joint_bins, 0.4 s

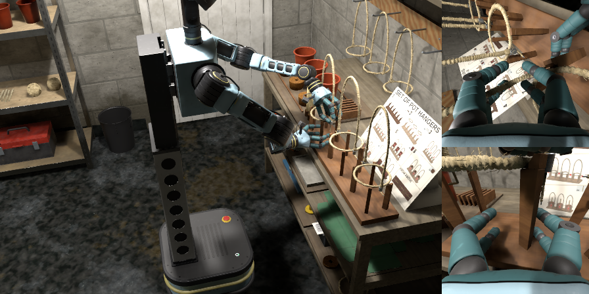R joints 53 15 -120 73 -43 -72 -136, 558 -37 799, 98 19 -9, 19 -98 -1, 58, tips 19 -37 131, 19 37 131, -19 37 131, -19 -36 131. L joints 52 16 -62 72 80 -43 -37, 584 -81 910, 28 -76 -59, -20 55 -81, 20, tips 19 18 131, 19 -18 131, -19 -18 131, -19 18 131. Torso joints 720. Base. Camera -116 -1542 1931, 12 80 -59, 98 -20 -7

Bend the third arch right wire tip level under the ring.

126 120 132 114 132 131 128 133 128 128 128 128 128 128 128 128 128 128 128 128 128 128 128 128 128 128 128 44 128 128 128 128 128 128 128 128 128 128 128 128 128 128 128 128
